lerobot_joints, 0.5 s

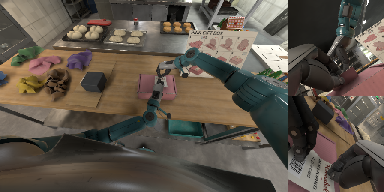R joints 78 14 -85 50 116 -48 -59, 592 -4 86, 4 18 -98, 21 96 18, 0, tips 13 46 121, 21 49 125, 4 48 123. L joints 18 7 -58 95 -78 -55 92, 505 -15 97, 85 -11 -52, -53 -6 -85, 0, tips 15 -42 124, 21 -56 125, 6 -56 125. Torso joints 348. Base. Camera 123 13 541, 54 11 -83, 19 -98 0
{"right_j1.pos": 78.4, "right_j2.pos": 13.7, "right_j3.pos": -84.6, "right_j4.pos": 50.3, "right_j5.pos": 116.2, "right_j6.pos": -48.2, "right_j7.pos": -59.3, "right_grip.pos": 0, "right_thumb_x.pos": 12.8, "right_thumb_y.pos": 46.2, "right_thumb_z.pos": 121.3, "right_index_x.pos": 20.6, "right_index_y.pos": 49.0, "right_index_z.pos": 124.5, "right_middle_x.pos": 3.8, "right_middle_y.pos": 48.4, "right_middle_z.pos": 123.4, "left_j1.pos": 18.2, "left_j2.pos": 6.7, "left_j3.pos": -58.0, "left_j4.pos": 95.5, "left_j5.pos": -77.6, "left_j6.pos": -55.4, "left_j7.pos": 92.4, "left_grip.pos": 0, "left_thumb_x.pos": 15.4, "left_thumb_y.pos": -41.8, "left_thumb_z.pos": 123.9, "left_index_x.pos": 21.2, "left_index_y.pos": -55.6, "left_index_z.pos": 125.3, "left_middle_x.pos": 5.7, "left_middle_y.pos": -56.5, "left_middle_z.pos": 125.4, "t1.pos": 347.8, "forward.pos": 0.0, "left.pos": 0.0, "turn_left.pos": 0.0}

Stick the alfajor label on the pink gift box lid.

{"right_j1.pos": 78.9, "right_j2.pos": 14.7, "right_j3.pos": -85.7, "right_j4.pos": 52.0, "right_j5.pos": 116.5, "right_j6.pos": -48.0, "right_j7.pos": -58.4, "right_grip.pos": 0, "right_thumb_x.pos": 18.3, "right_thumb_y.pos": 69.5, "right_thumb_z.pos": 110.1, "right_index_x.pos": 19.0, "right_index_y.pos": 30.5, "right_index_z.pos": 115.4, "right_middle_x.pos": 5.3, "right_middle_y.pos": 39.9, "right_middle_z.pos": 119.1, "left_j1.pos": 13.0, "left_j2.pos": 9.0, "left_j3.pos": -59.7, "left_j4.pos": 103.5, "left_j5.pos": -79.1, "left_j6.pos": -57.8, "left_j7.pos": 88.7, "left_grip.pos": 22, "left_thumb_x.pos": 16.2, "left_thumb_y.pos": -26.2, "left_thumb_z.pos": 123.3, "left_index_x.pos": 21.1, "left_index_y.pos": -62.8, "left_index_z.pos": 125.2, "left_middle_x.pos": 5.1, "left_middle_y.pos": -63.3, "left_middle_z.pos": 125.4, "t1.pos": 347.7, "forward.pos": 0.0, "left.pos": 0.2, "turn_left.pos": 0.0}
